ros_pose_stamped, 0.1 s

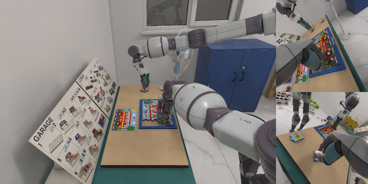R 784 -364 872, -2 3 -100, -50 86 3, 18, tips 22 39 153, 33 77 155, 9 77 155. L 641 6 865, 14 12 -98, -33 94 7, 0, tips 21 -48 153, 33 -69 155, 9 -67 154. Base. Camera 647 749 1451, 14 -86 -50, -99 -15 -3
right_pose: {position: {x: 0.7845, y: -0.3635, z: 0.8716}, orientation: {x: 0.261, y: -0.965, z: -0.016, w: 0.005}}
right_gripper: {position: 0.0181}
right_thumb: {thumb_x: 0.0216, thumb_y: 0.0386, thumb_z: 0.1529}
right_index: {index_x: 0.0334, index_y: 0.0771, index_z: 0.1550}
right_middle: {middle_x: 0.0094, middle_y: 0.0773, middle_z: 0.1548}
left_pose: {position: {x: 0.6408, y: 0.0057, z: 0.8652}, orientation: {x: -0.164, y: 0.982, z: 0.050, w: 0.078}}
left_gripper: {position: 0.0001}
left_thumb: {thumb_x: 0.0213, thumb_y: -0.0475, thumb_z: 0.1528}
left_index: {index_x: 0.0335, index_y: -0.0692, index_z: 0.1547}
left_middle: {middle_x: 0.0092, middle_y: -0.0668, middle_z: 0.1542}
base: {forward: 0.0000, left: 0.0000, turn_left: 0.000}

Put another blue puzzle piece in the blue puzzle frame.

right_pose: {position: {x: 0.7844, y: -0.3636, z: 0.8606}, orientation: {x: 0.263, y: -0.965, z: -0.016, w: 0.008}}
right_gripper: {position: 0.0103}
right_thumb: {thumb_x: 0.0216, thumb_y: 0.0426, thumb_z: 0.1539}
right_index: {index_x: 0.0334, index_y: 0.0711, index_z: 0.1550}
right_middle: {middle_x: 0.0094, middle_y: 0.0712, middle_z: 0.1548}
left_pose: {position: {x: 0.6408, y: 0.0057, z: 0.8612}, orientation: {x: -0.162, y: 0.982, z: 0.051, w: 0.078}}
left_gripper: {position: 0.0000}
left_thumb: {thumb_x: 0.0216, thumb_y: -0.0534, thumb_z: 0.1512}
left_index: {index_x: 0.0327, index_y: -0.0655, index_z: 0.1535}
left_middle: {middle_x: 0.0091, middle_y: -0.0649, middle_z: 0.1534}
base: {forward: 0.0000, left: -0.0002, turn_left: 0.000}
